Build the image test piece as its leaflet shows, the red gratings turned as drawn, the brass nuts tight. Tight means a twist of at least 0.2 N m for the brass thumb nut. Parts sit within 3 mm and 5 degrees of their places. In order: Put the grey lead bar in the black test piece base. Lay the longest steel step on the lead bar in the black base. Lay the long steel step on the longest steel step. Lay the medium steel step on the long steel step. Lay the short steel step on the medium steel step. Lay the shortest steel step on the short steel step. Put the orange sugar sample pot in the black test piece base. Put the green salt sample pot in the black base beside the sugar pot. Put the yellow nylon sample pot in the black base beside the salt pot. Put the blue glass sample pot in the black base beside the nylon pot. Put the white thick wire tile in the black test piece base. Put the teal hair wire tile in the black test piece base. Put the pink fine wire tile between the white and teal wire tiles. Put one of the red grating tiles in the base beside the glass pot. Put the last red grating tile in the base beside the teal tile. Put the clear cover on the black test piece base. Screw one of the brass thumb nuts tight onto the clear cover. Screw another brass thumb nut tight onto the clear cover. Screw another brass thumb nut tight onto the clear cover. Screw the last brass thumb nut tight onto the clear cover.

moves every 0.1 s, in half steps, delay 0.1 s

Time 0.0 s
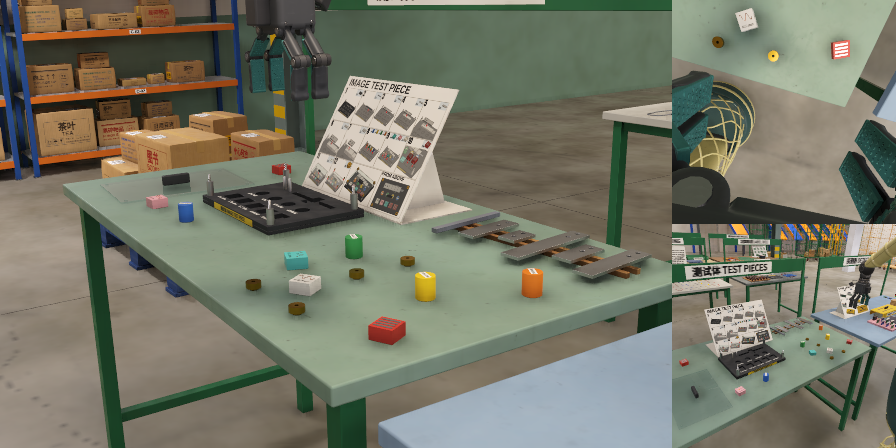C516 R481533529500600500552501414112e391403497

hold
B504500502
B514500506
B528500512
R506504506 B540501518
B549501523
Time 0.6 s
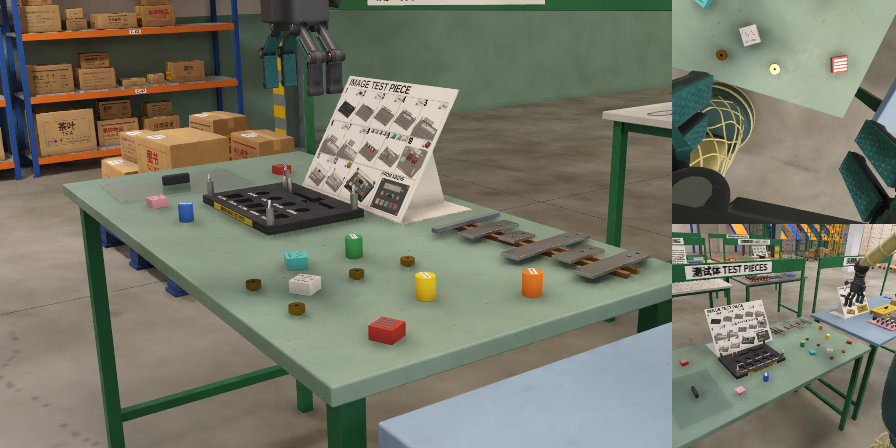C516 R488533538500600501554501416112e397403502

R500502506 B555501524
R498498502 B557501525
B555501525
B549501523
B540501518
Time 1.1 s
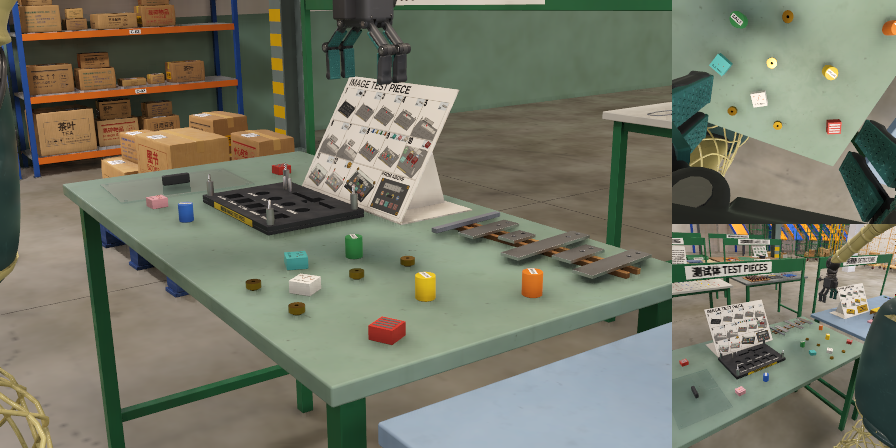C516 R511533573499600500562501421112e423403528

R494496494 B529501512
B515500506
R496496496
hold
hold
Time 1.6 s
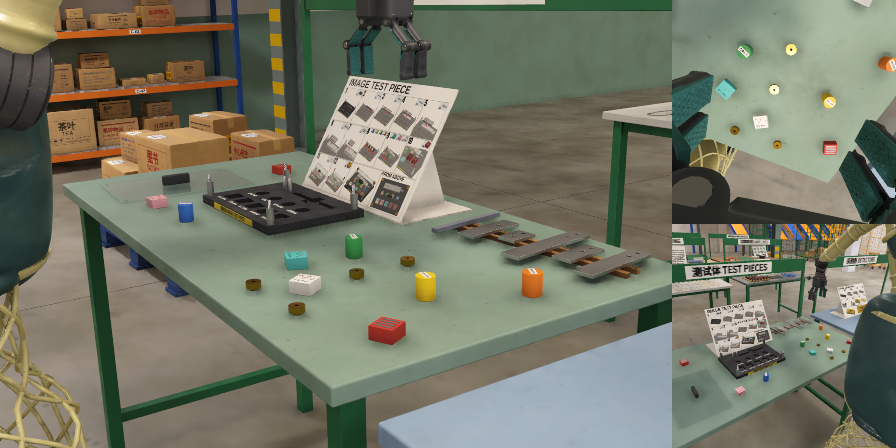C516 R517533585499600500564501423112e433403540

hold
hold
hold
R505512510
R516530527
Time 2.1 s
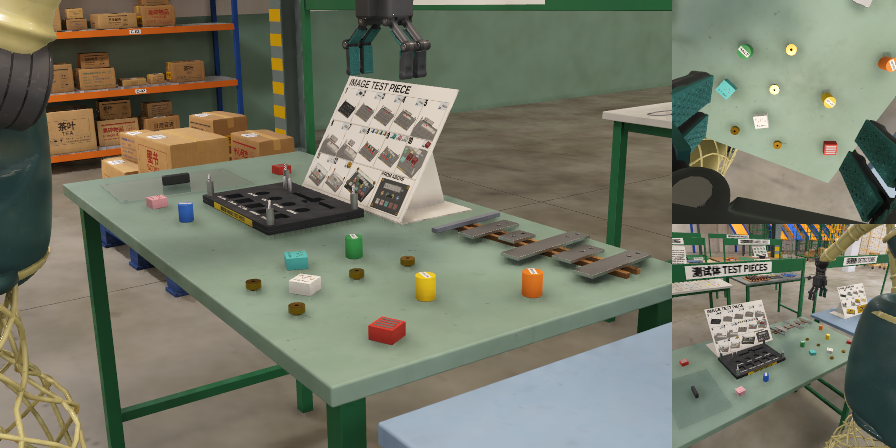C516 R517533585500600500564501423112e433403540

R532556550
R543578567500502500460
R548588576500502500460
R548590578500502498460
R548592580502502498460
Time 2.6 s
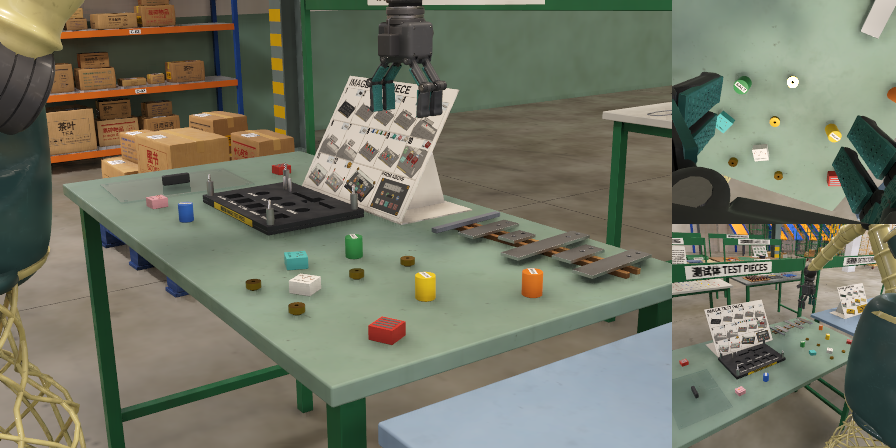C516 R528552601499600499563500422091e448413554

R548592580502502498460
R550590578502502498468
R548592580502502498500
R548592580502504498500
R548592578
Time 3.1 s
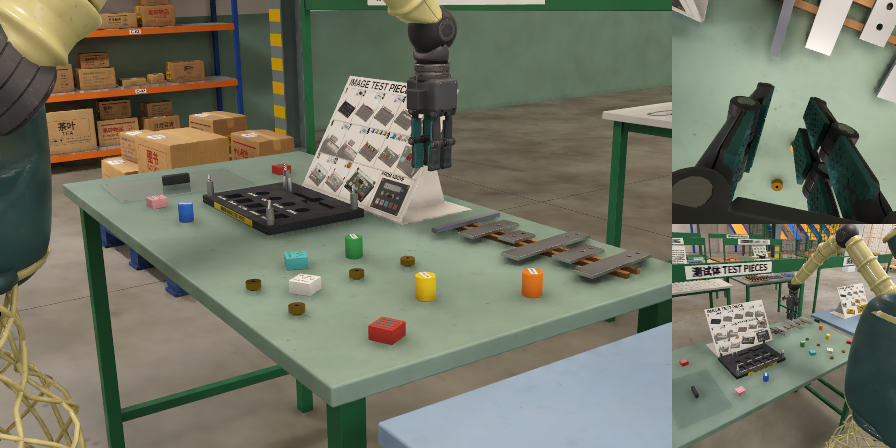C516 R542577623499600499561500421030e466436574

R546590573
R541588565502502498500
R525570540
R509550515
R500522504
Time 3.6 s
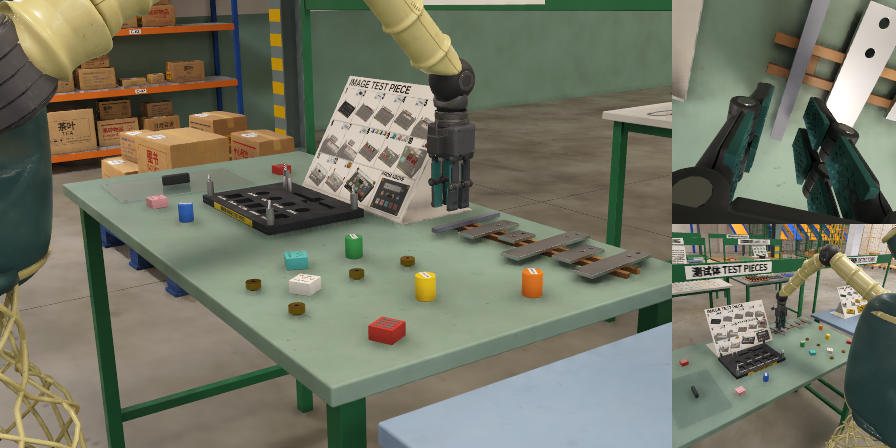C516 R552598638499600499560500420030e477461588

R498504500
hold
R500500500
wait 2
R500498500
hold
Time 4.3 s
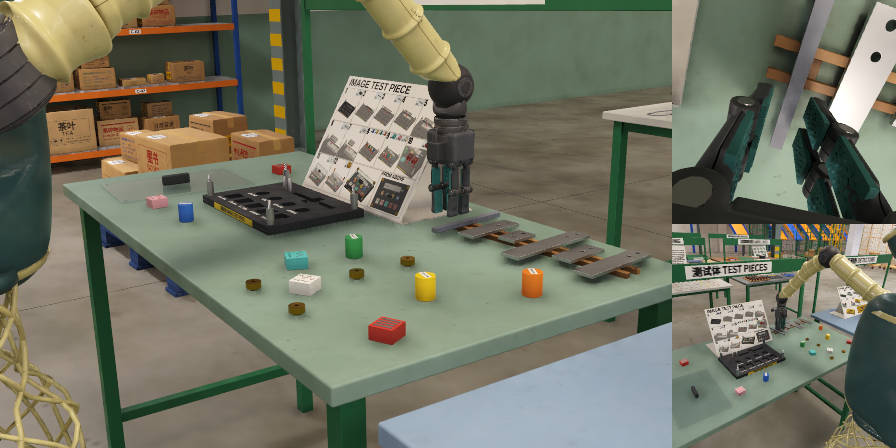C516 R552601638500600500560500420030e478463589

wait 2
R511502507
R523508514
R536518523500498500500
R542524527
R530528520
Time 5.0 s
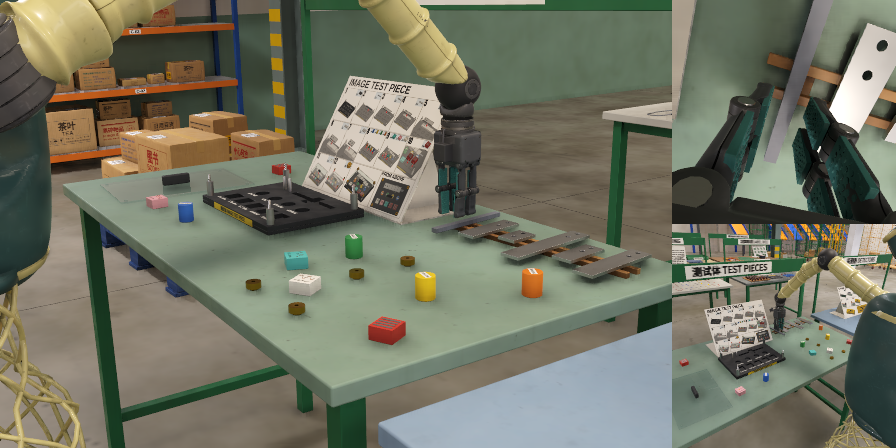C516 R557603641500600500560500420030e481468590

R513526509
R502514502
hold
hold
hold
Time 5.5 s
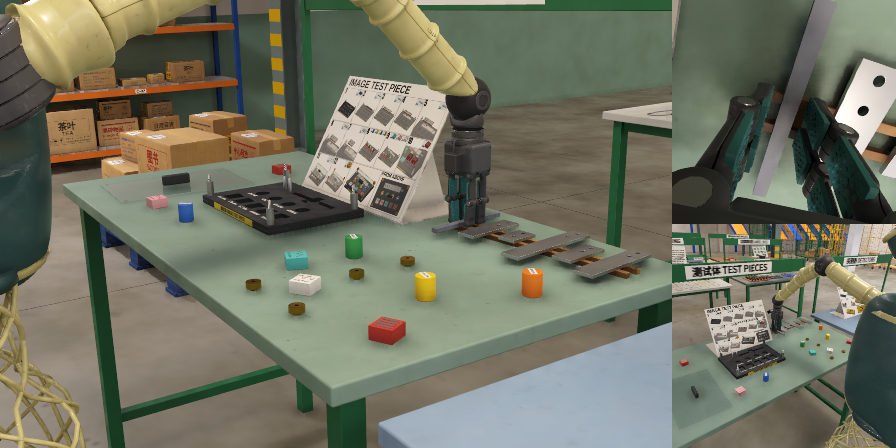C516 R561608644500600500561500420030e483475592

R500500500500500500470
hold
hold
hold
hold
hold
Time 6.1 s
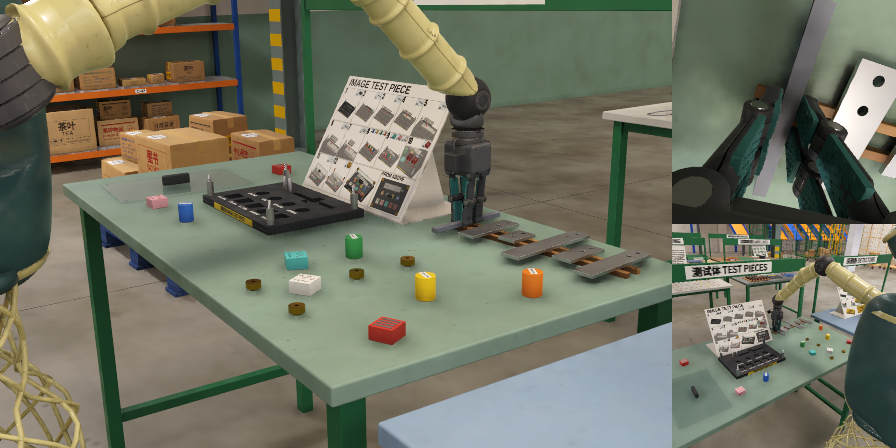C516 R561608644500600500561500420014e483475592

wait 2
R498498500
R498486500
R500470500
R500448500
R498436500
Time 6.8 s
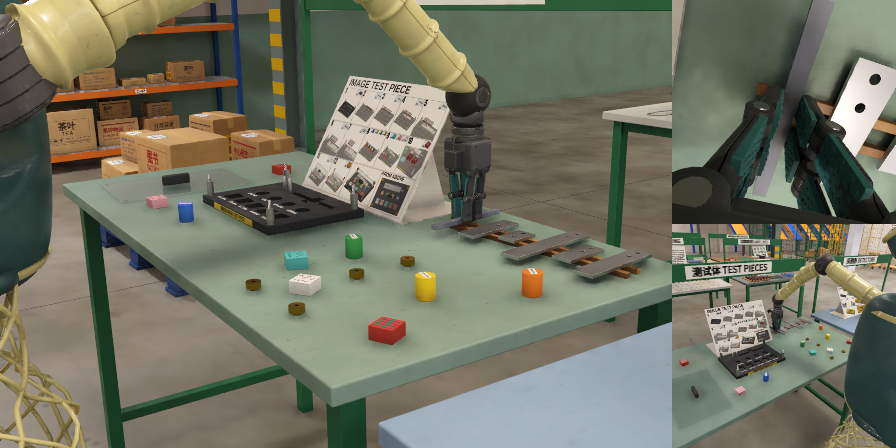C516 R561606644500600500561500420014e483473591

R498454502
R500482500
hold
hold
R496480500
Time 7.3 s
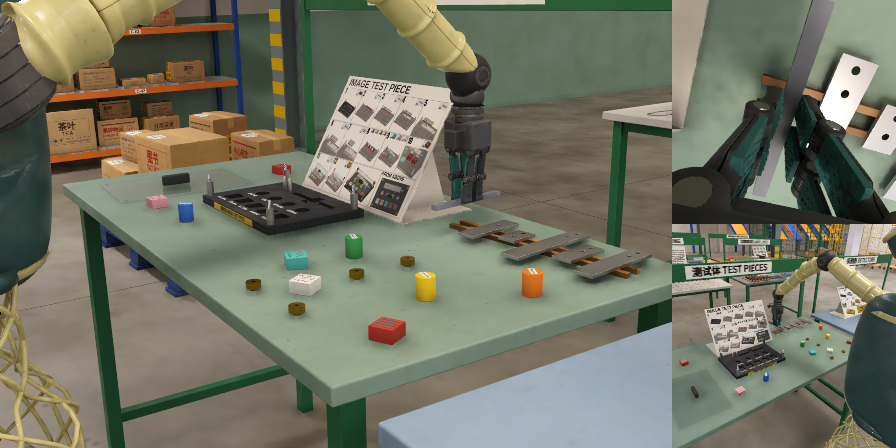C516 R561597644500600500561500420014e481468590

R486460497500498500500
R457446485500492500500
R426446472500482500500
R403460463500472500500
R389482463498464500500
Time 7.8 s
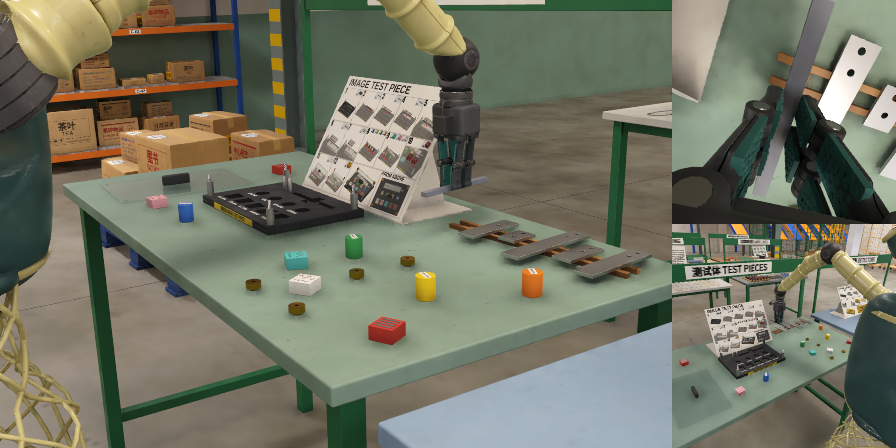C516 R552588641501600501566500425014e475455586

R381498471498458502500
R381502489498454502500
R389504523498450502500
R400502558498448502500
R421504588498448502500
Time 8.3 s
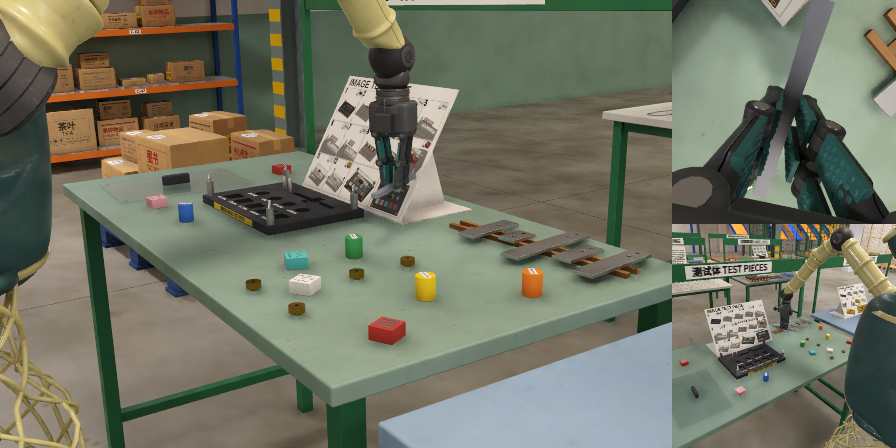C516 R521586637501600501590500457014e464439581

R440506605500448500500
R450506610500448500500
R450504610502448502500
R444502609502450502500
R438504605502452500500
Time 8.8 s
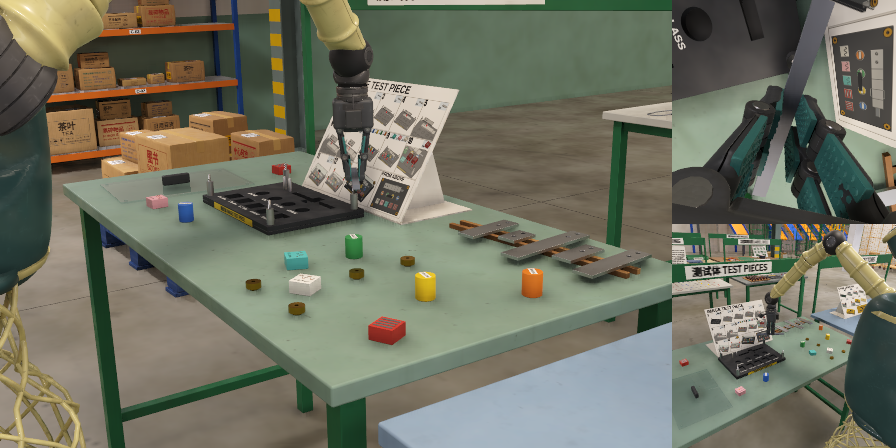C516 R504588664500600499600500506014e461445592

R428508600502456500500
R423514590502460500500
R432540574500466500500
R450562552500474500500
R474562528502484500500
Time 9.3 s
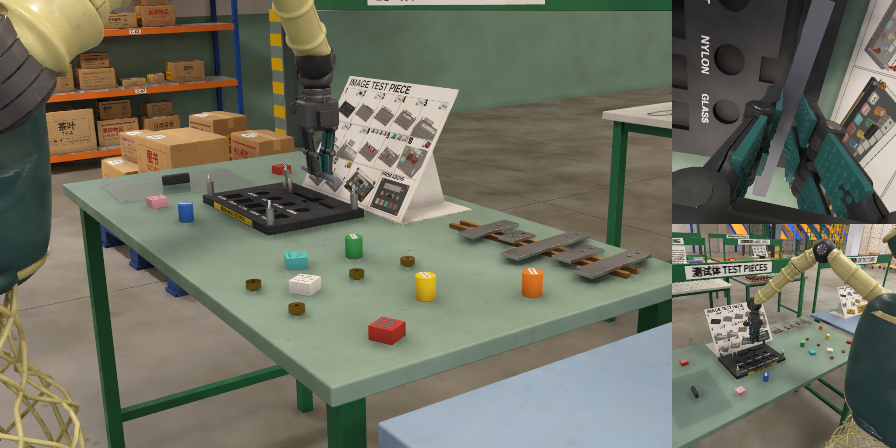C516 R487591689500600500590500543014e456456606

R493544509
R500520498
R500504496
hold
hold
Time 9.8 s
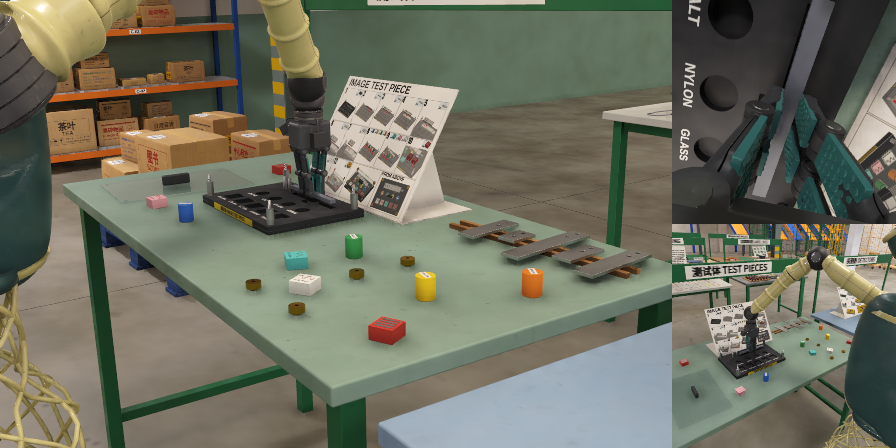C516 R482603694500600500586500552014e456463611

R502502496502500502500
R504504494
R504506496502500502500
R500506498
R498508500
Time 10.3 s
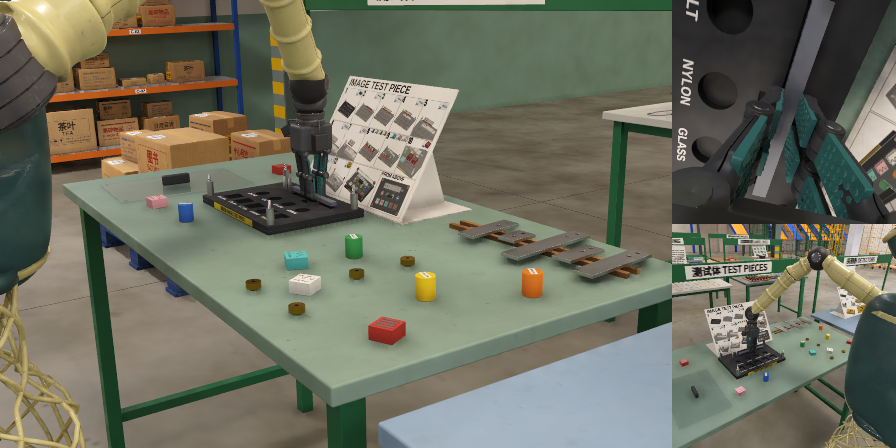C516 R483604693499600501586500552014e458463610

R498508500
hold
hold
hold
R500500498500500500514
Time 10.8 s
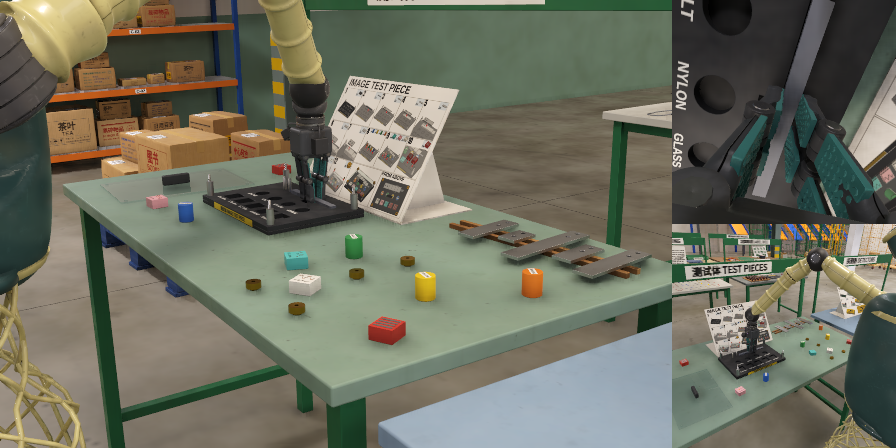C516 R483606693499600502586500552014e458465611

R500500500500500500509
hold
R500500500
hold
hold
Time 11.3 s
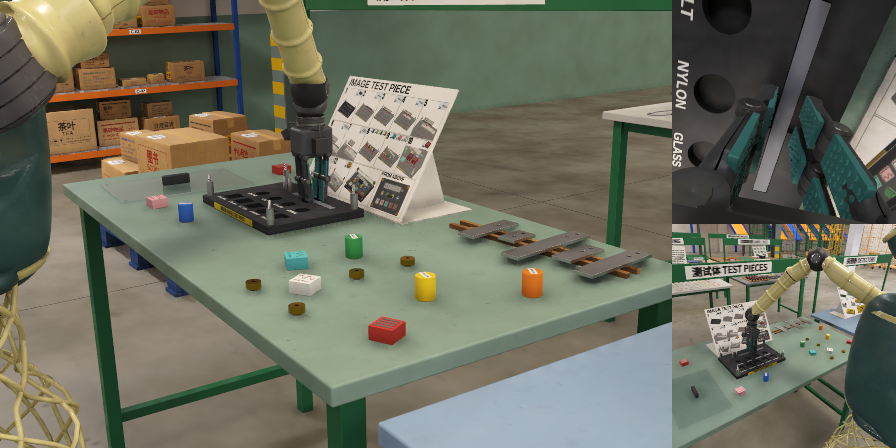C516 R483606693499600502586500552023e458465610

R500480500
R500456498
R504420496500508500500
R509392491500516500530
R526384478498522500500
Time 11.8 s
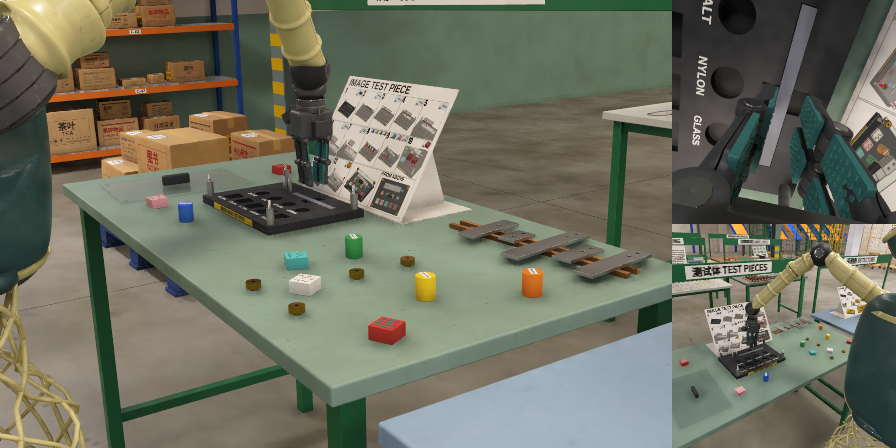C516 R483594692499600502588500548023e457458607

R547394462498526500500
R574426444500530500500
R593462431498532500500
R602490422498534502500
R604504422498534500500
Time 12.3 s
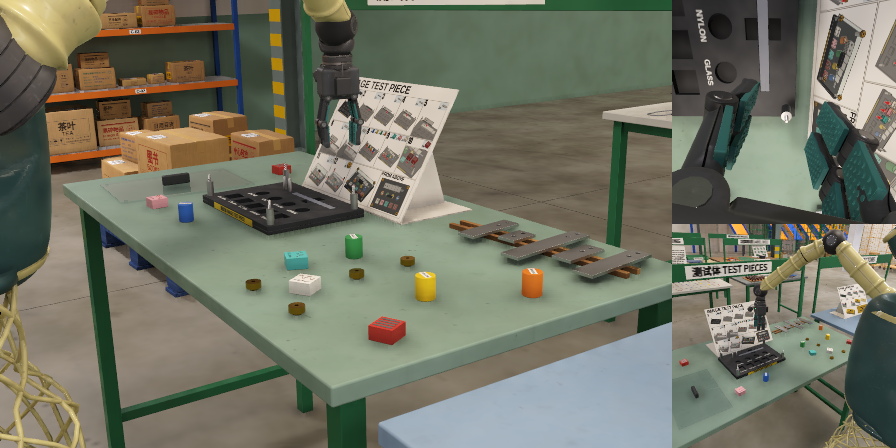C516 R501573678500600502597500523053e457443594

R604508420498536500500
R600508420500536500500
R602508420500538498500
R602506420498538498500
R602506422498538500500
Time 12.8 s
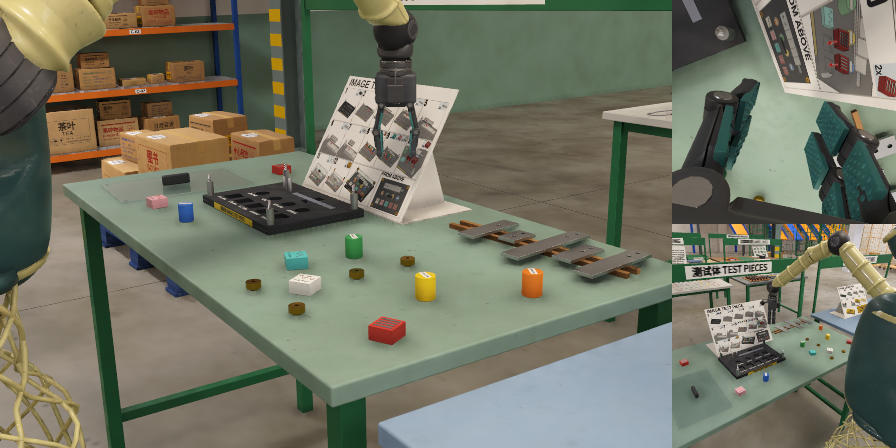C516 R530576656500600501599501488053e469445583

R600508422498538500500
R600508422500538498500
R602506420500538498500
R602506420498538498500
R602508420498536498500
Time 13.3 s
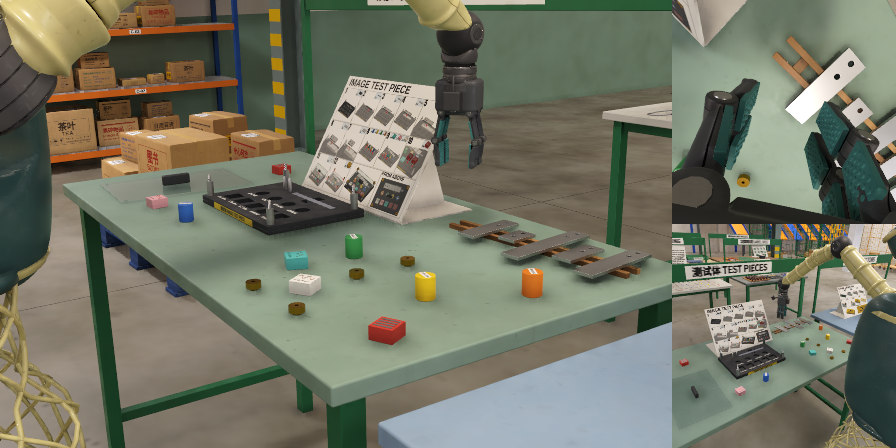C516 R555577636500600501590501456053e480450574

R602508422500534498500
R600512422500532500500
R596526424500530500500
R589546431498528498500
R566576449498524498500
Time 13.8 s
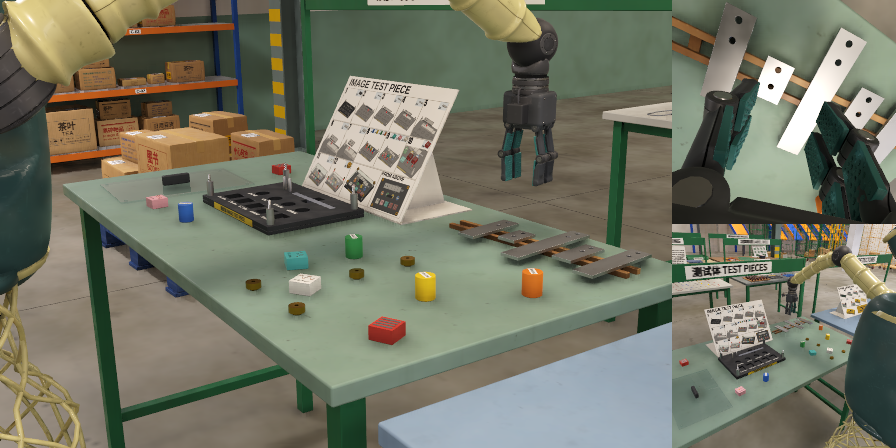C516 R586583612499600501569501428053e492463565

R542594469500520498500
R519582484
R504554498500504498500
R496524502
hold
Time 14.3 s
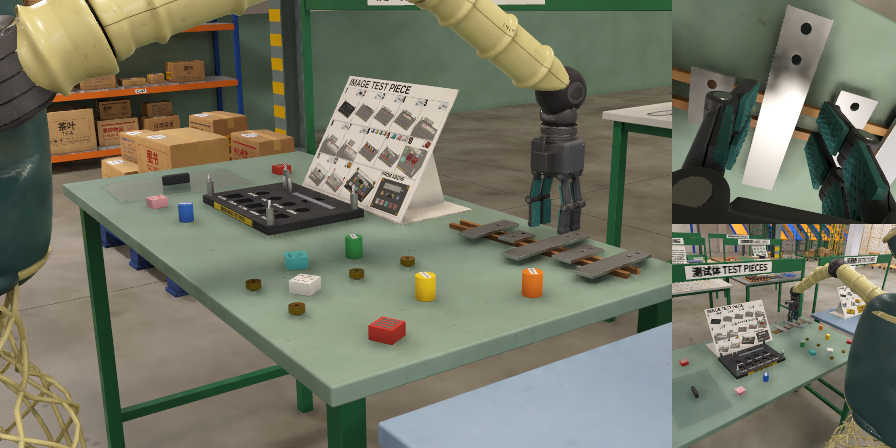C516 R594602606499600500559500420053e501481565

hold
hold
R498500502
hold
R496498502
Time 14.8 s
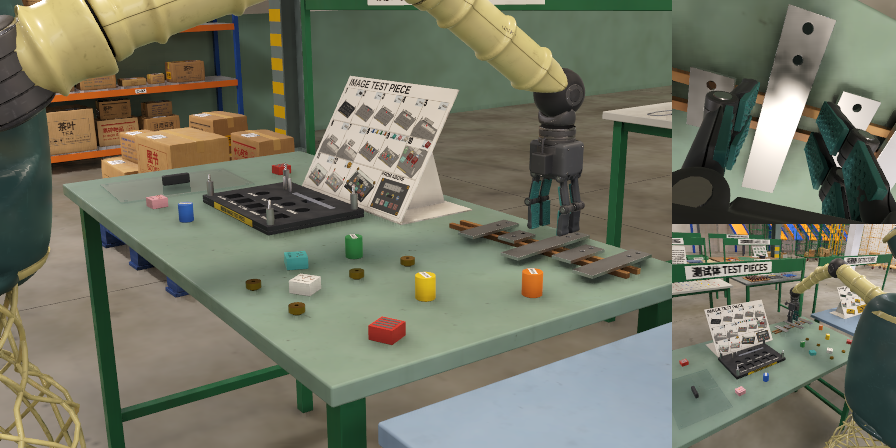C516 R594602606500600500560500420053e501481565

R496498504
hold
hold
hold
R498512498
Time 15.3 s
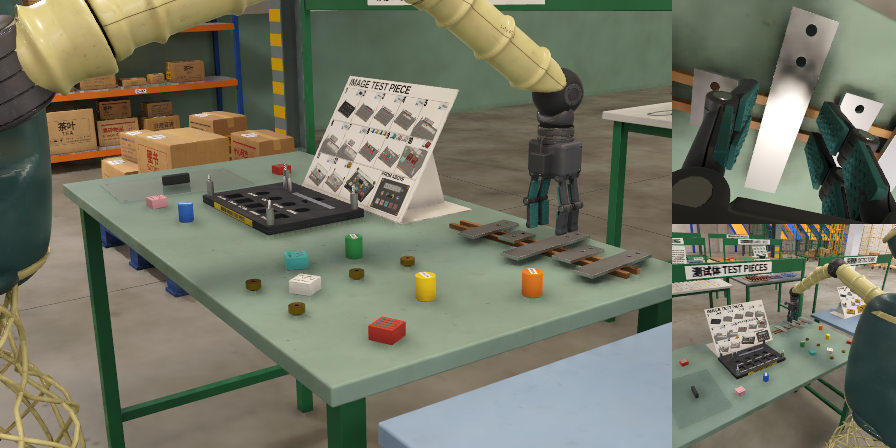C516 R594602607500600500560500420053e500481566

R500526496
R500534496
R500530498
R498516500
hold
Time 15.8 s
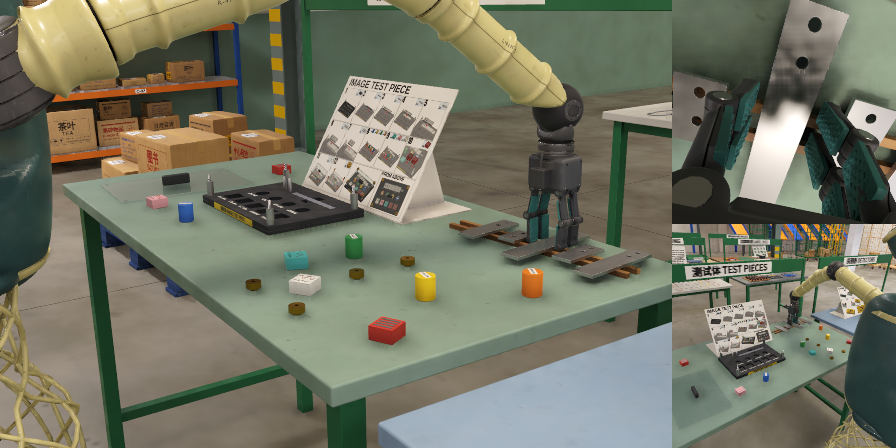C516 R594609606499600500560500420053e502485566

hold
R500500500500500500460
R500500500500500500460
R500498500500500500460
R500500500500500500460
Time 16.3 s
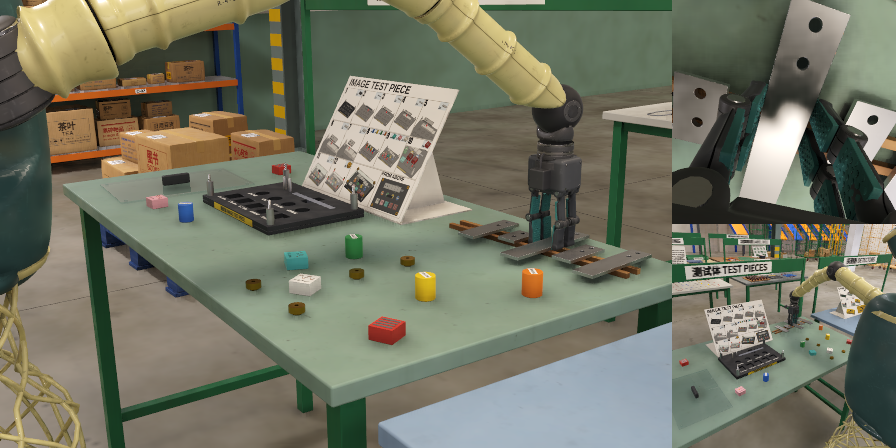C516 R593609606500600500560500420039e502485566

hold
hold
R500498500
R500486500
R500470500
R498446500
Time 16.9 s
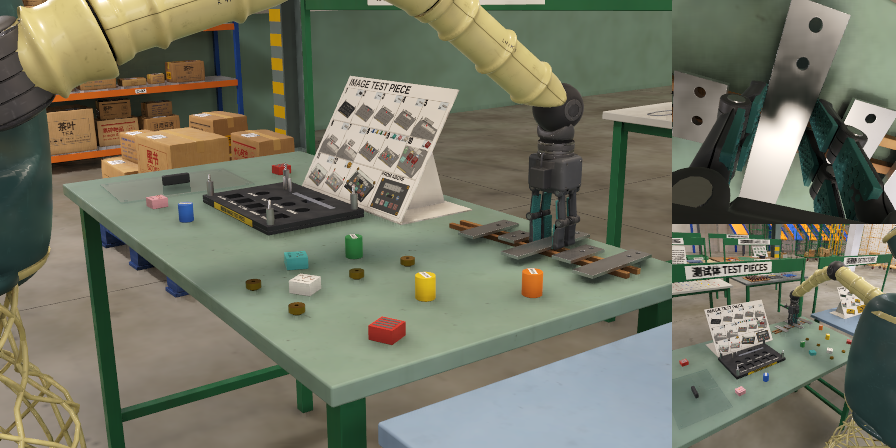C516 R594608606500600500560500420039e502485566

R496434500
R498452502
hold
hold
R500498500
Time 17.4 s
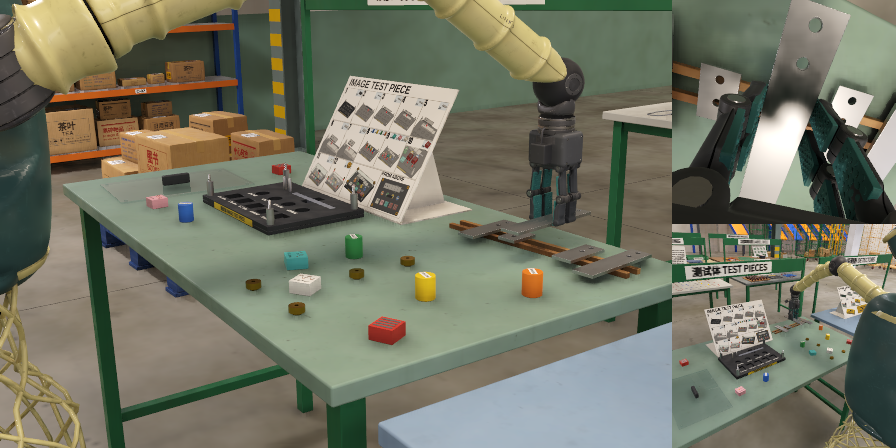C516 R594598606500600500560500420039e500478565

hold
hold
R496494500
R498494498
hold
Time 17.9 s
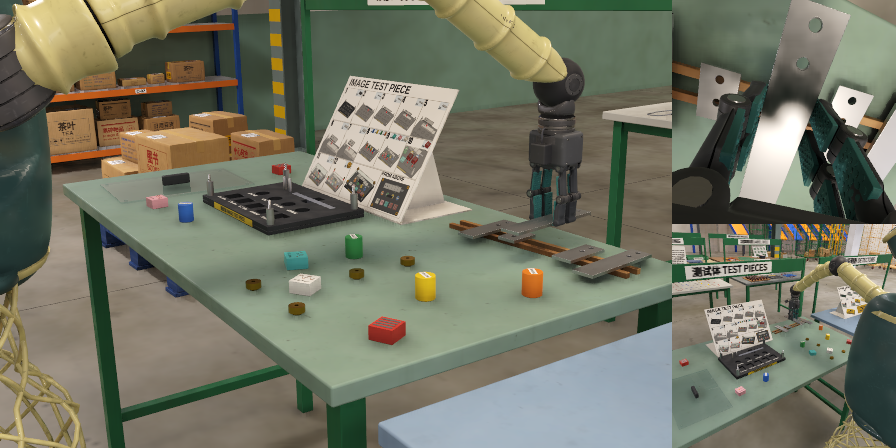C516 R593598606500600500560500420039e500478565

hold
hold
hold
R490482501500496500500
R476466504500492500500
R440460509500488500500
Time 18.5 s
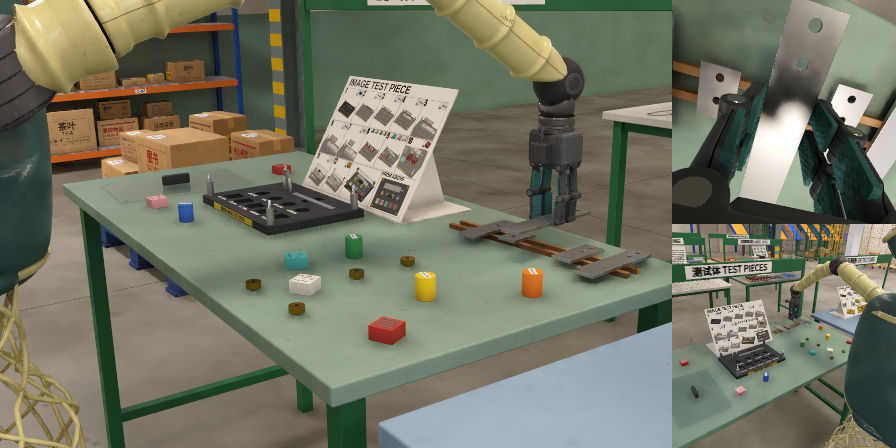C516 R593597606499600500561500421039e499476564

R403464516498482500500
R385474519498476500500
R377486520498472502500
R377494524500470502500
R380496529500468502500
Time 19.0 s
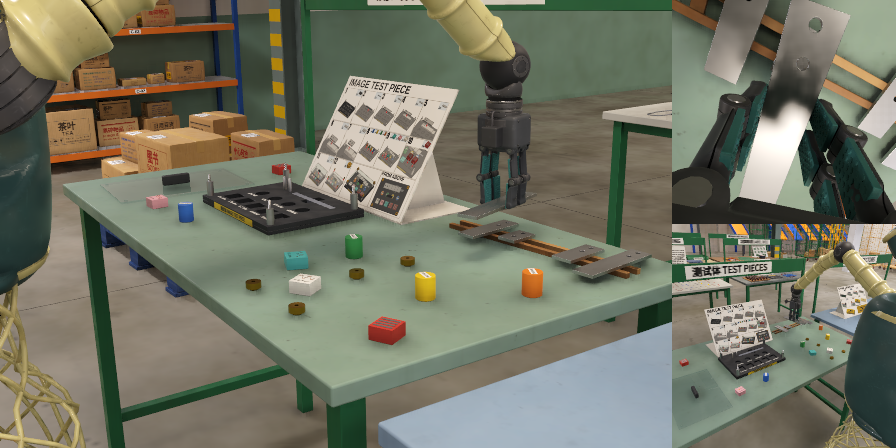C516 R568590610501600500575500434039e488455564

R383494541498468502500
R388492553498466502500
R393494567498464502500
R400496576500464502500
R408496585500464502500
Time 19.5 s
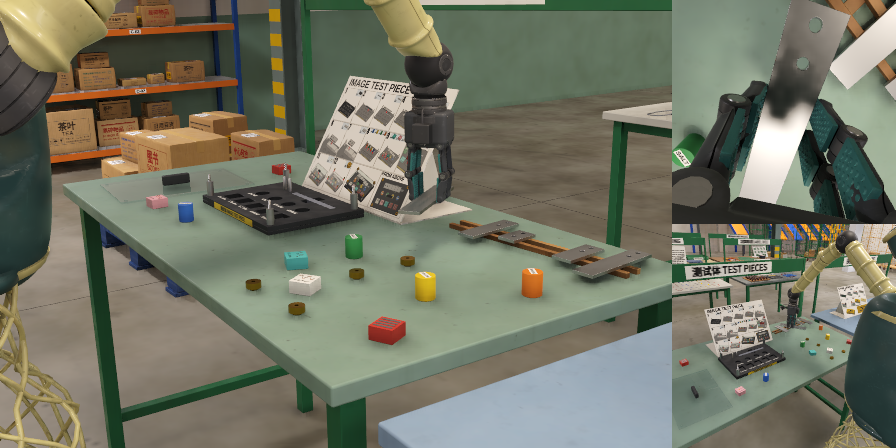C516 R537589622501600500592499461039e476443570

R415494591500462502500
R419494595500462502500
R423496598500462502500
R426496600500464500500
R426496600502464500500
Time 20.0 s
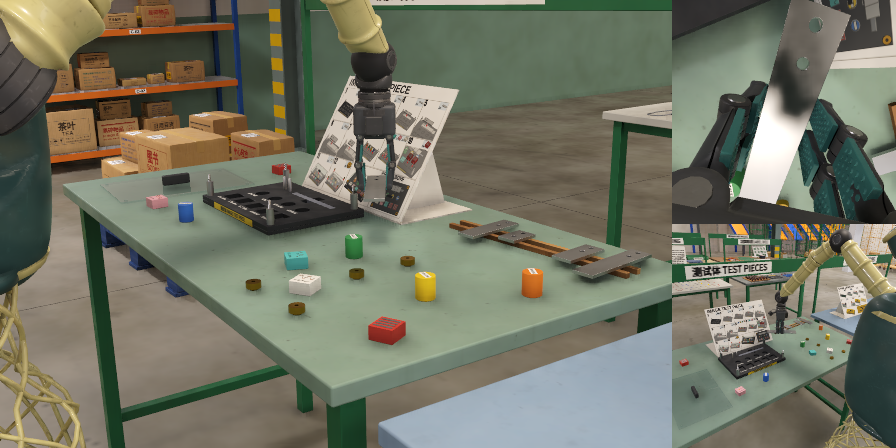C516 R514589647500600499600500496039e467442582

R426496600502466500500
R428496600500468502500
R430494604500468502500
R430496604502468500500
R430496604502470500500
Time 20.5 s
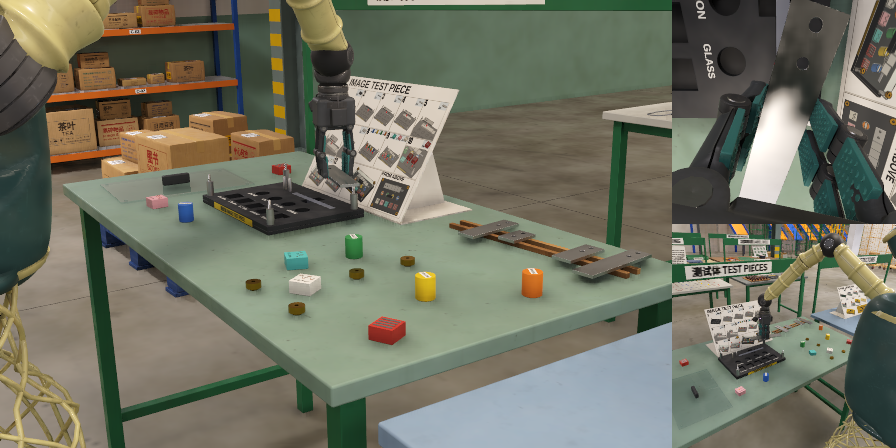C516 R494588675499600499596501529039e460448596

R432498604500474500500
R438508599500478500500
R445522587502482500500
R464530553502490500500
R487532517
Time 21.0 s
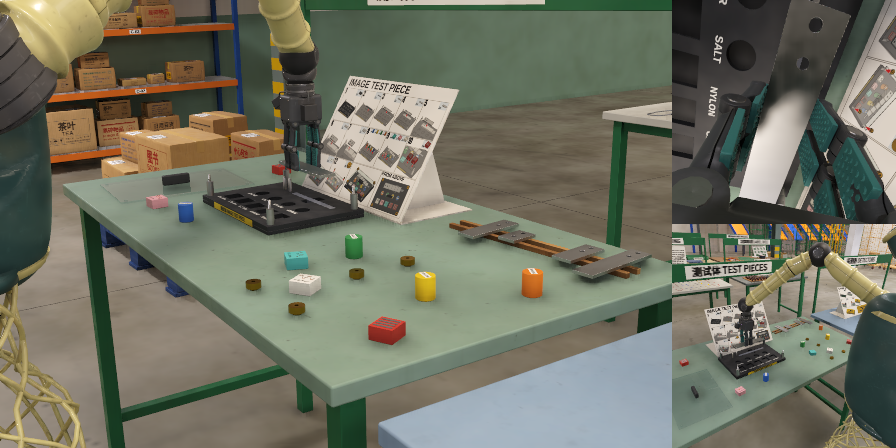C516 R476591703500600499586501551039e451459612

R500520500
hold
R502496500500500500500
hold
hold
